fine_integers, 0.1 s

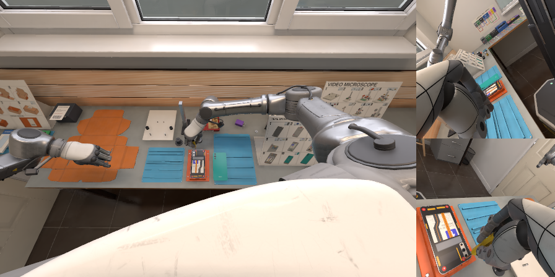R 503 -71 121, 0 2 -100, -32 95 2, 4, tips 17 41 133, 25 61 134, 7 62 134, -11 36 73. L 452 302 240, -9 -28 -95, 30 91 -30, 0, tips 23 -48 87, 19 -50 134, 6 -47 80, -11 -44 71. Base. Head -18 60. Camera 120 -19 834, 47 -16 -87, -31 -95 0
50296,-7071,12102,5116,-30987,-377,411,1716,4147,13293,2533,6116,13448,697,6240,13442,-1054,3575,7276,45232,30160,23989,-4825,-30220,4632,0,2253,-4779,8653,1877,-5041,13408,622,-4665,7991,-1066,-4352,7107,0,0,0,-3152,10462

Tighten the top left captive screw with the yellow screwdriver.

50174,-6866,12349,11909,-28823,-447,0,2081,6055,12529,2395,5244,13149,639,5263,12992,-1055,3569,7277,45198,30194,24000,-4824,-30225,4643,0,2300,-4784,8657,1762,-5127,13435,622,-4666,7983,-1064,-4353,7099,4,-5,3,-3127,10462
